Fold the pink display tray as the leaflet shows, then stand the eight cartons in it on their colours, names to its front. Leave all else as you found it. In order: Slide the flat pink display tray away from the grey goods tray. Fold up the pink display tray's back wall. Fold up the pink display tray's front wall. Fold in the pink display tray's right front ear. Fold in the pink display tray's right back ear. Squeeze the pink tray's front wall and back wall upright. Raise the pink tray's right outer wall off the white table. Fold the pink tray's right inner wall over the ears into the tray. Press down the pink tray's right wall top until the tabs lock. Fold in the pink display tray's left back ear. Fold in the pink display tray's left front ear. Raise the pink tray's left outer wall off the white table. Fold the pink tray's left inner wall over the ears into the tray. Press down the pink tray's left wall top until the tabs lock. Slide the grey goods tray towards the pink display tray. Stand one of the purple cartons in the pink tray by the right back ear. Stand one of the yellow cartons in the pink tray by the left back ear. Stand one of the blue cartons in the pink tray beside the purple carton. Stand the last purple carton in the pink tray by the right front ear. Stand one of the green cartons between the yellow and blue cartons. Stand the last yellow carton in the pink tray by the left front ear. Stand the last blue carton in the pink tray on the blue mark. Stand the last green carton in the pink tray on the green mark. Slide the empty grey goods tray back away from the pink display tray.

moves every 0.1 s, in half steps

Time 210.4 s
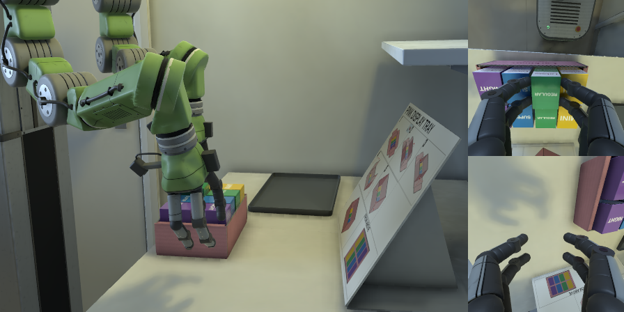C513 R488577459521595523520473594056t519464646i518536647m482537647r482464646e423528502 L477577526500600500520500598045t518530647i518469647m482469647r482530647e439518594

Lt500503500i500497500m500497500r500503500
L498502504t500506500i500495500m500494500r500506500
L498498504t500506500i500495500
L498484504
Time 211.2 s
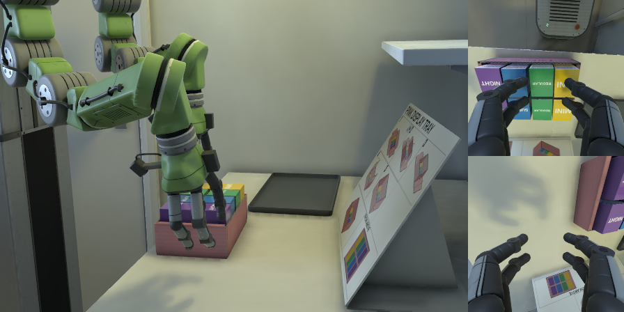C513 R488577459521595523520473594056t519464646i518536647m482537647r482464646e423528502 L478573528502600499520500598057t518537646i518463647m482463646r482536647e438518597

L539500581500502492500
L549504598500500492500
L555508606498500492500
L558514610498502492500
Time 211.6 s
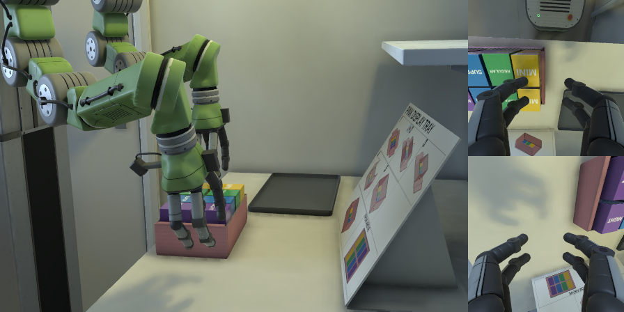C513 R488577459521595523520473594056t519464646i518536647m482537647r482464646e423528502 L489574549508600497521501598058t518537646i518463647m482463646r482537647e435521609

L556520610500502490500
L553534606500502486500
L553544602499502484500
L553548602499502484500
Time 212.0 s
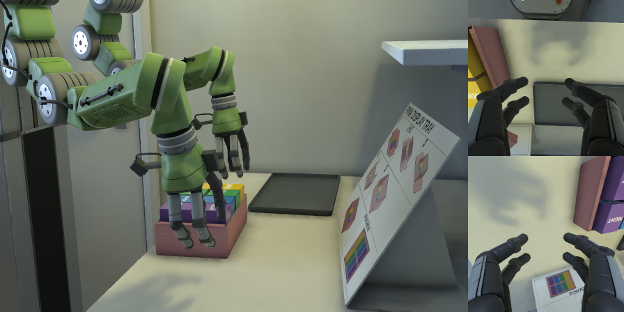C513 R488577459521595523520473594056t519464646i518536647m482537647r482464646e423528502 L501581571516599495523501597058t518537646i518463647m482463646r482537647e429527620

L551548602498500486500
L545544595498500488500
L539540581500500490500
L528532555500502492500
